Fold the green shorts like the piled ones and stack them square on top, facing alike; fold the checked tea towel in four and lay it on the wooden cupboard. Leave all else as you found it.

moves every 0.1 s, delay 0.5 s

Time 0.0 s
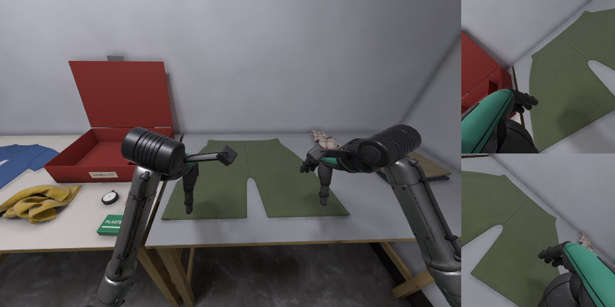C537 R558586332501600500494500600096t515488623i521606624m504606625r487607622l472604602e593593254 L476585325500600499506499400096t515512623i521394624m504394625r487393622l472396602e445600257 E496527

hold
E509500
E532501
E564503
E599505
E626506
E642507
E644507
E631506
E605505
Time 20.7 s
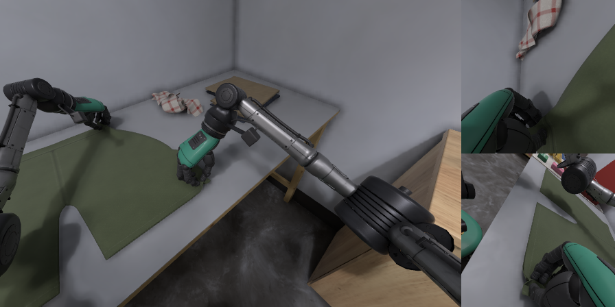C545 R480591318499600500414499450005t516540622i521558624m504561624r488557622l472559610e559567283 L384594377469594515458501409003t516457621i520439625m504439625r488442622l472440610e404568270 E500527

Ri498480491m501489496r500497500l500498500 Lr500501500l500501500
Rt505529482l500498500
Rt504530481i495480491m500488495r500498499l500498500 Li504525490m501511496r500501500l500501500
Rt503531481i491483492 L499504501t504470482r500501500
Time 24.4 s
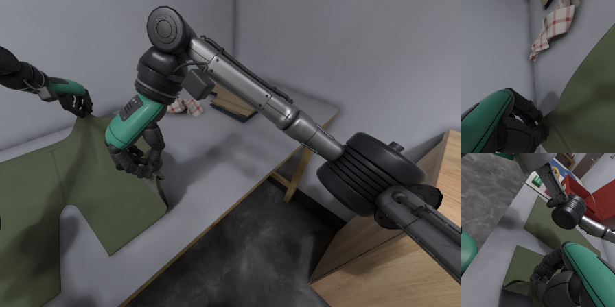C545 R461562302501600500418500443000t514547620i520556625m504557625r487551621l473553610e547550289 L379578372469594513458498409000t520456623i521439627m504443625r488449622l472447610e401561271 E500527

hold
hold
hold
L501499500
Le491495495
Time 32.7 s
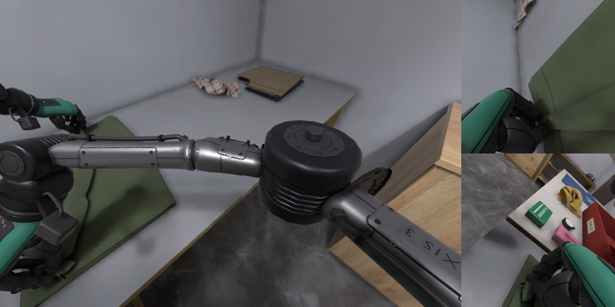C545 R422588267497600498432496426000t515547621i522555625m504556625r487550621l473552610e520540283 L370590367471594518447500415000t522455623i521439627m504447624r488450622l473448610e382544257 E500527

Rt500485501i499509500m500507500r500506499l501508499 Lt499510500i500494500m500494500r500494499l501492499
Rt500496500i500502500m500502500 Lt500503500
Rt500501500 Ll501497500
Lt500499500
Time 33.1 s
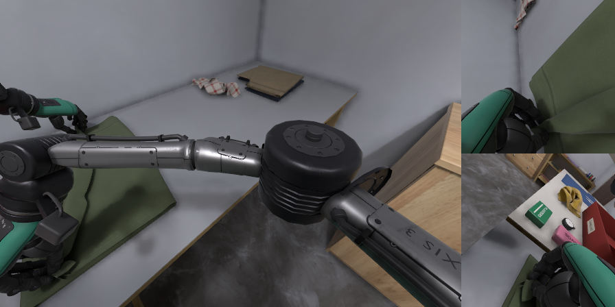C545 R422588267497600497432496426016t515534623i522564625m504566625r487567622l471567610e520540283 L370590367471594518447499415021t516470624i521433625m504433625r487433623l471433610e382544257 E500527

Ri500499500
hold
hold
hold
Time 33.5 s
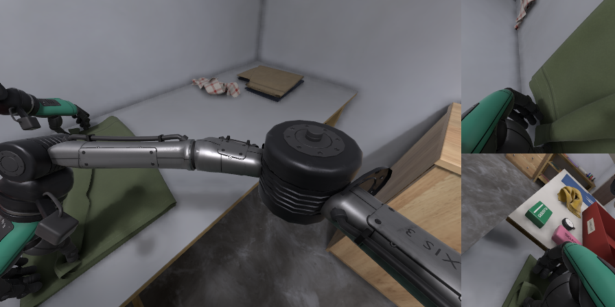C545 R422588267497600497432496426037t515521624i521573626m504573625r487573621l472575609e520540283 L370590367471594518447499415037t515479624i521427625m504427625r487427622l472425609e382544257 E500527

hold
L499499499
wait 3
R500500498499501501500 L499500498
R499500497497502502500 L497500496
R498500496495503503500 L495500495
R497499495494504504500 L494500494
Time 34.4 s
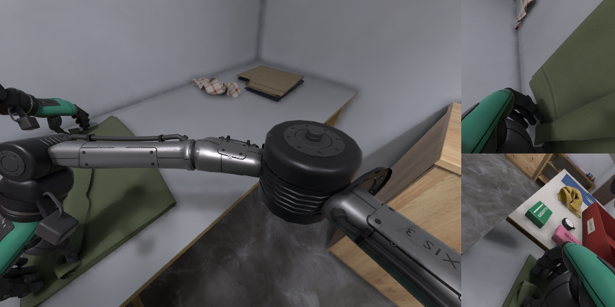C545 R422588267497600498432496426037t515521624i521572626m504573625r487573621l472575609e520540283 L370590367471594518447500415036t515479624i521427625m504427625r487427622l473425609e382544256 E500527

R496500494494505505500 L493500492
R495500494493506506500 L493500491
R495500493493506506500 L493500491
R494500493493506506500 L492500492
R494501493494505505500t500501500 L492500492
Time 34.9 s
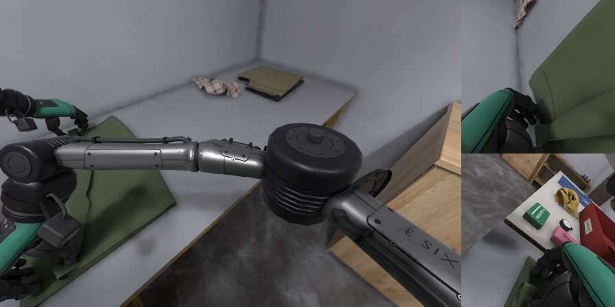C545 R421588265494600493430491429037t515521624i521572626m504573625r487573621l472575609e522542283 L369590365471594518447500415036t515479624i521427625m504427625r487427622l473425609e381543255 E500527

R493501492494505504500 L492500491
R492500492495505503500t500501500 L492499491
R492500491496505502500 L493499492
R491500492496505501500 L492500492
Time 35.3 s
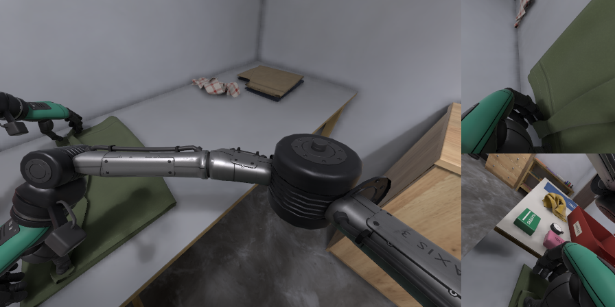C545 R419587263485598484426479436037t515521624i521572626m504573625r487573621l472575609e525547284 L366591362471594518447500415036t515479624i521427625m504427625r487427622l473425609e379543252 E500527

R491500492496505501500 L492500492
R491499493497504502500t500501500 L493499493
R492499493497504502500e498500500 L494499494
R493499494497503502500 L495499495
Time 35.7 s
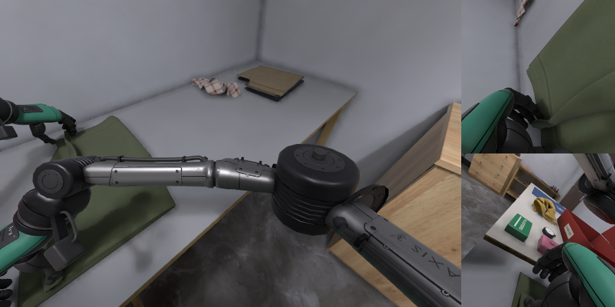C545 R415587259479595478422470445037t514521624i521572626m504573625r487573621l472575609e526550283 L362590358471594518447500415036t515479624i521427625m504427625r487427622l473425609e377543249 E500527

R495499495498502501500t500499500 L496499496
hold
R499500499500501500500
R500500500
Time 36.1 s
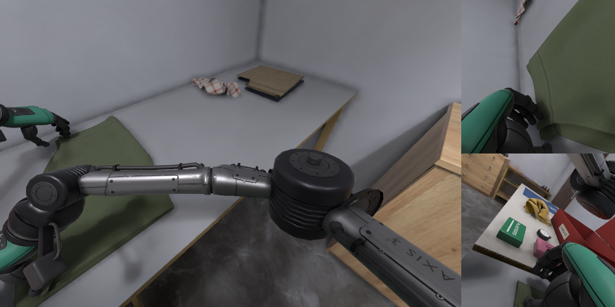C545 R412587256476594475420466450036t515522624i521572626m504573625r487573621l472575609e525551283 L359590355471594518447500415036t515479624i521427625m504427625r487427622l473425609e376542246 E500527

hold
R500498500 L500499499
R500495500 L499493498
R500490500 L499486498
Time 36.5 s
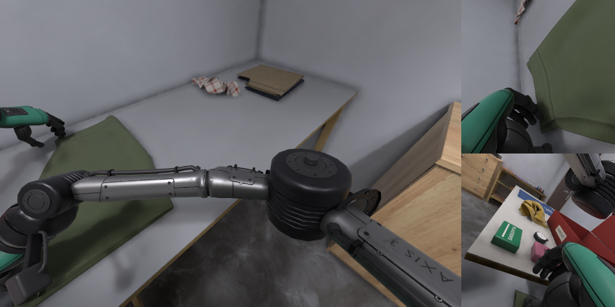C545 R410586254474593473419464453036t515521624i521572626m504573625r487573621l472575609e524551282 L358590354471594518447500415036t515479624i521427625m504427625r487427622l473425609e376542245 E500527

R500485500 L500479498
R500482501500501499500 L502475498500500499500
R503480504501503498500 L506472498499499497500
R506480509501504497500 L511471500498498496500
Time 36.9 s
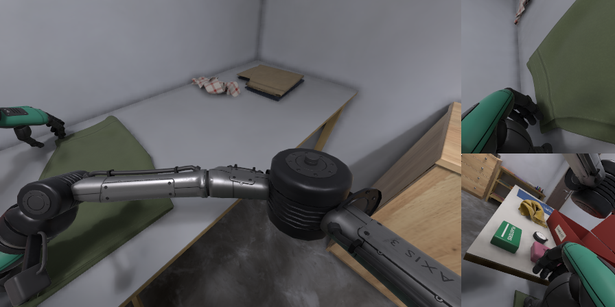C545 R410586254474593473419464454036t515521624i521572626m504573625r487573621l472575609e524550282 L358589354471594518447499415036t515479624i521427625m504427625r487427622l473425609e376541245 E500527

R510482514501504497500 L517473502498498496500
R512484515501504497500e511483507 L520476504498498496500
R512488515501503498500e512485506 L518482504498498497500
R510492512501502498500e509491504 L515487503499498498500
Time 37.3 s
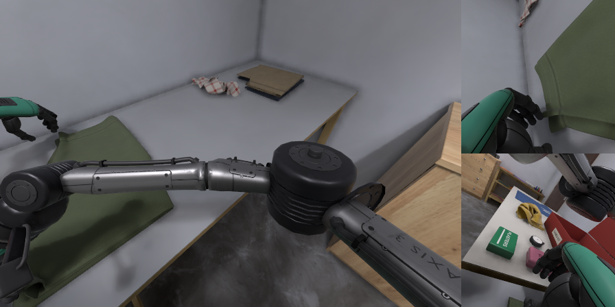C545 R410579255475593474418466455036t515521624i521572626m504573625r487573621l472575609e524546283 L359580353472594517447500415036t515479624i521427625m504427625r487427622l473425609e375539245 E500527

R506496508e505497502 L509493502499499499500
hold
R500500500
hold
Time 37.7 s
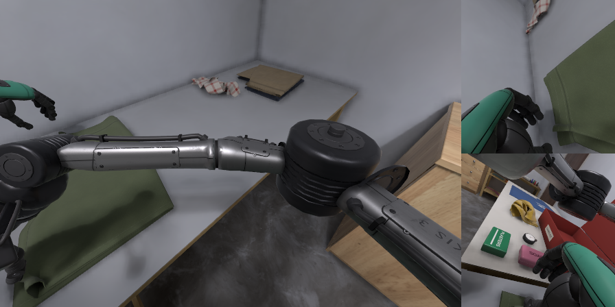C545 R415573261477595477414470459036t515521624i521572626m504573625r487573621l472575609e529540286 L366570354477596514450500413036t515479624i521427625m504427625r487427622l473425609e376538247 E500527

hold
hold
R507497506500503499500t500495500i500505500m500505500r500505500l500505500 L500499499500498499500t500506500i500494500m500494500r500494500l500494500
R514495513501506498500t500493500i500507500m500507500r500507500l500506500 L500499499500497499500t500507500m500493500r500493500l500493500
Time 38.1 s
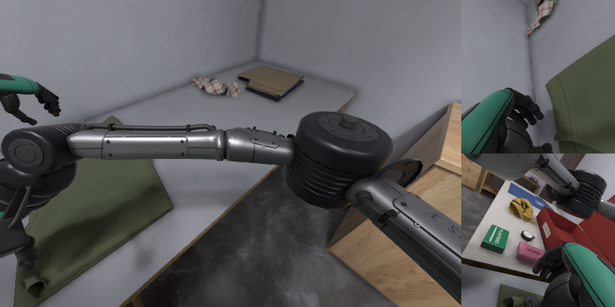C545 R416572263478595478413471460036t515521624i521572626m504573625r487573621l472575609e530539287 L368569355478597513451500413036t515479624i521427625m504427625r487427622l473425609e377538248 E500527

R522492521502509497500l500505500 L501499500500495499500i500495500
R528491526502511495500l500503500 L501499500499493498500
R532489531502513494500 L501499500499492497500
R535489533503514494500e535474505 L501498500499491497500
R537489534503514494500e535474503 L501498499499491497500
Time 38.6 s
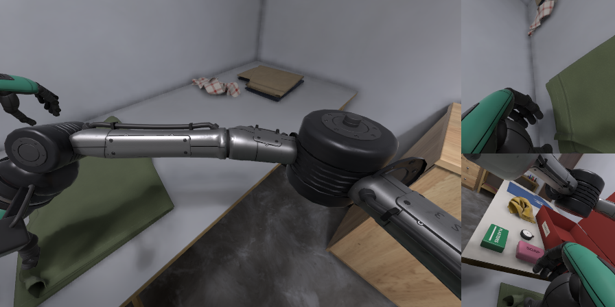C545 R420571267479596480411473464047t515516624i521578626m504578626r487579621l472580609e533538288 L368569355478597512453501412047t515484624i521422625m504422625r487421622l472419610e377538248 E500527

R537489535503514494500e534476500 L501498499499491497500e499497498
R537491535503514494500e531479498 L500499500499491498500
R536491535503515494500 L500498500500491498500
R537493534503515493500 L501499499499491497500
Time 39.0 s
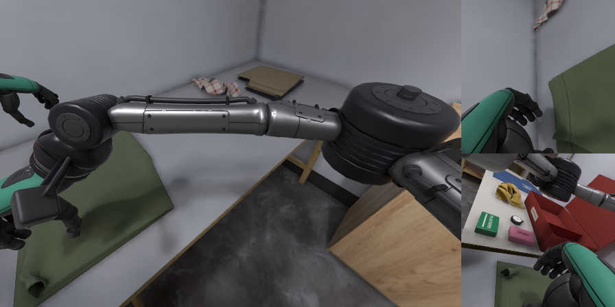C545 R432568278483597486404480479050t515514624i521579626m504579626r487580621l472582609e546529291 L369569355480598509463501407050t515486624i521421625m504420625r487420622l472418609e377537248 E500527

R537493534503514493500 L501499499499490497500
R537495535503514493500 L501499500499490497500
R537497535503515494500e522486492 L501500500499491497500
R537498535502516495500e523487491 L501499500499491497500
